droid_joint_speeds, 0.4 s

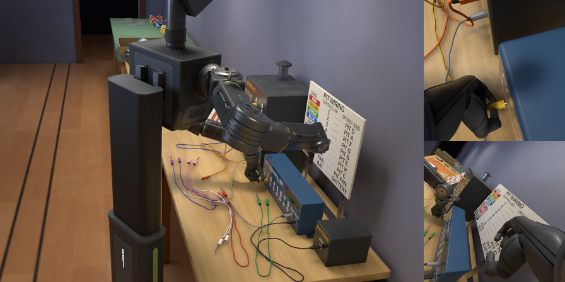R joints 88 131 -110 132 123 -26 -56, 299 -401 346, 31 14 -94, 85 40 34, 13, tips 14 21 91, 14 58 92, 6 37 62, -8 34 56, -18 33 50. L joints 30 -1 -57 57 23 -63 135, 480 -73 35, 10 -71 -70, -17 -70 69, 1, tips 10 -29 89, 16 -46 92, 5 -38 53, -9 -36 46, -19 -36 42. Torso joints 933. Base. Camera -869 -1113 994, 64 64 -42, 73 -69 5

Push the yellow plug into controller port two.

[0.00, 0.00, 0.00, 0.00, 0.00, 0.00, 0.00, 0.84, 0.000, 0.000, 0.000, 0.000, 0.000, 0.000, 0.000, 0.000, 0.000, 0.000, 0.000, 0.000, 0.000, 0.000, 0.000, 0.00, 0.01, 0.09, -0.05, 0.20, 0.04, -0.16, 1.00, 0.000, 0.000, 0.000, 0.000, 0.000, 0.000, 0.000, 0.000, 0.000, 0.000, 0.000, 0.000, 0.000, 0.000, 0.000, 0.000, 0.000, 0.000, 0.000]
